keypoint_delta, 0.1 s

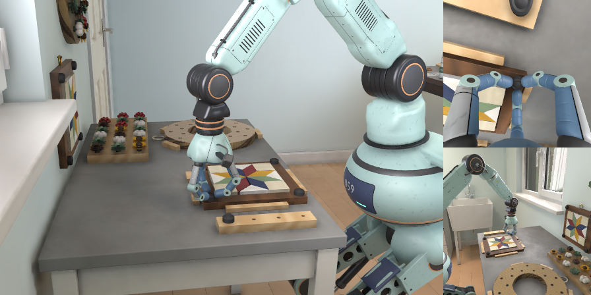R -20 418 907, 1 100 1, -99 1 10, 18, tips 0 -17 132, 15 8 132, -15 9 132. Base. Camera 443, 0 32 95, 100 -1 0

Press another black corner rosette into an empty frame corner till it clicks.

R500504500485500502515500498t500507496i492494494m507495495 B500500500
